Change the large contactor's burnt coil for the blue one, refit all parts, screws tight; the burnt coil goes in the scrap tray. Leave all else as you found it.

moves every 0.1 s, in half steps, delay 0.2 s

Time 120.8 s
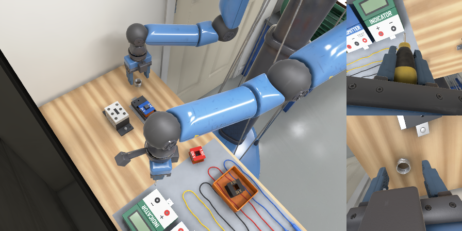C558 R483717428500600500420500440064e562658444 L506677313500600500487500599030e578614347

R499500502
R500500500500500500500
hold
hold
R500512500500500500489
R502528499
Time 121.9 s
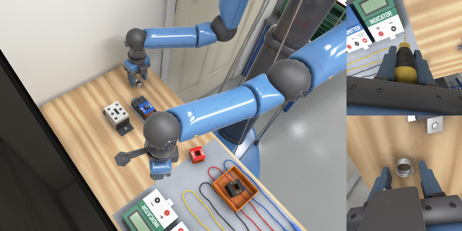C558 R483726429500600500423501436053e561658443 L506677313500600500487500599030e578614347

hold
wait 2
R500498500500500500460
R500500500500500500460
R500500500500500500460
hold
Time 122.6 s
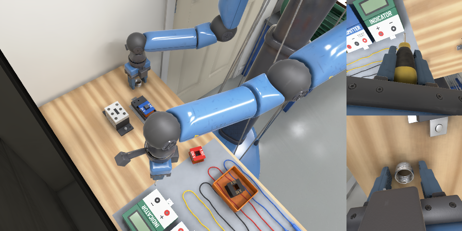C558 R483730429500600500423500436053e561658443 L506677313500600500487500599030e578614347

hold
R500498500500500500461
hold
hold
R502492499
R504476493
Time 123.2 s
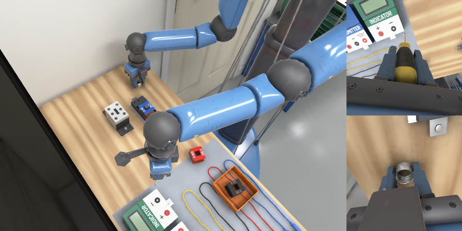C558 R483730429500600500423500436032e561658443 L506677313500600500487500599030e578614347

R510464470
R520456439
R528454416
R531456407
R529460404
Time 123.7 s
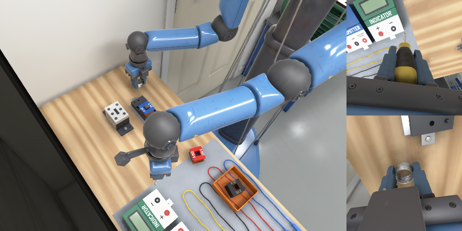C558 R485722422499600500423500436032e562658444 L506677313500600500487500599030e578614347

R529462404498502499500
R526474418
R519492443
R511502468
R504502486
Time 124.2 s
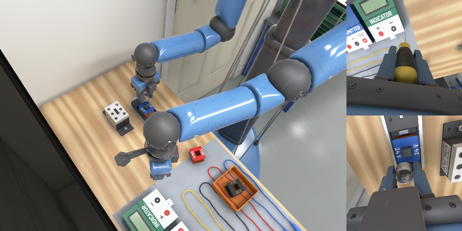C558 R494712395499600500423500436032e558658442 L506677313500600500487500599030e578614347

hold
hold
hold
hold
R500514500
R502530501
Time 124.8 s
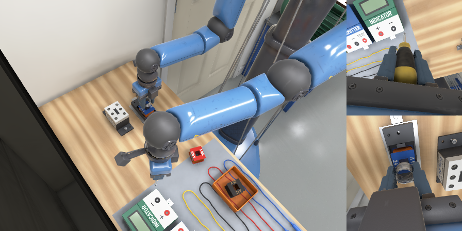C558 R494713393500600500423500436032e558658442 L506677313500600500487500599030e578614347

R502530501
R500520500
R500510500
hold
hold
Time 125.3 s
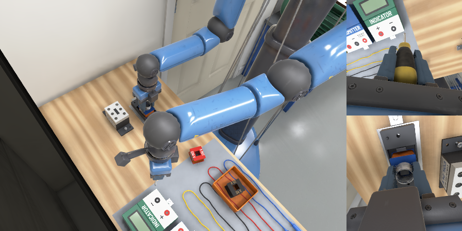C558 R494719393500600500423500436032e558658442 L506677313500600500487500599030e578614347

R500500500500500500540
R499500502500500500540
R499500502500500500540
R502500501500500500540
R502500501500500500536
R500500500
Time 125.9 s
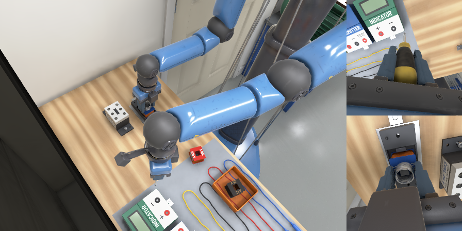C558 R494719393500600500423500436046e558658442 L506677313500600500487500599030e578614347

hold
hold
hold
hold
R500490500
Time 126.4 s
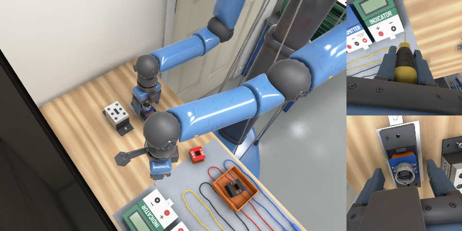C558 R494719393500600500423500436082e558658442 L506677313500600500487500599030e578614347

R500472500
R494464498
R481464495
R456470486
R427480477
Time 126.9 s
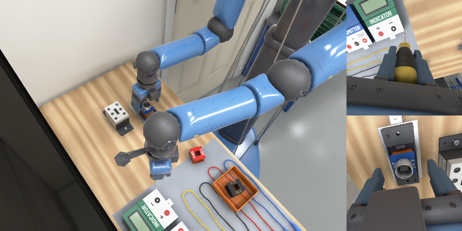C558 R494714393500600500423500436082e557658442 L506677313500600500487500599030e578614347

R410490472
R406494473
R419496477
R442496483
R468496489
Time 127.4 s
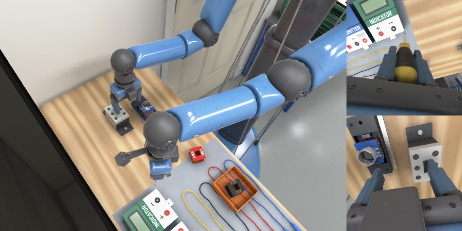C558 R474709387500600500423500436082e541655431 L506677313500600500487500599030e578614347

hold
hold
hold
hold
R500516500
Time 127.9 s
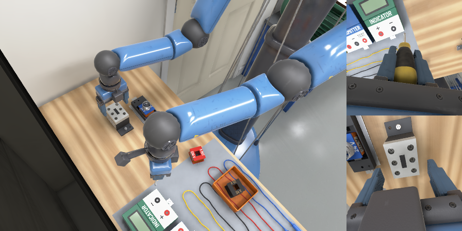C558 R465709384500600500423500436082e533653427 L506677313500600500487500599030e578614347

R500536500
R502554501
R501560502
R501546502
R502528501
